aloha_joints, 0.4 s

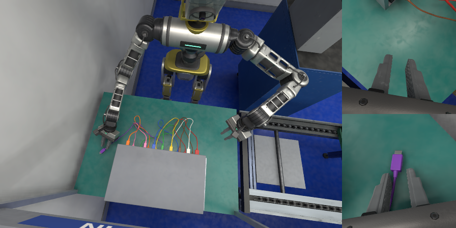R joints 15 29 -8 82 10 -52 28, 565 -409 18, 68 -24 -70, -33 -94 0, 25. L joints 69 64 -68 112 86 -76 -10, 445 232 192, 19 -28 -94, -82 -57 0, 22. Torso joints 455. Base. Camera 666 -43 971, -35 -1 -94, -14 99 4
[1.201, 1.121, -1.194, 1.951, 1.503, -1.322, -0.174, 0.20, 0.255, 0.508, -0.134, 1.435, 0.178, -0.910, 0.492, 0.22, 0.455, 0.000, 0.000, 0.000]

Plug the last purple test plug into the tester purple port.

[1.201, 1.120, -1.194, 1.950, 1.503, -1.322, -0.174, 0.20, 0.246, 0.512, -0.103, 1.600, 0.160, -1.148, 0.555, 0.28, 0.455, 0.000, 0.000, 0.000]
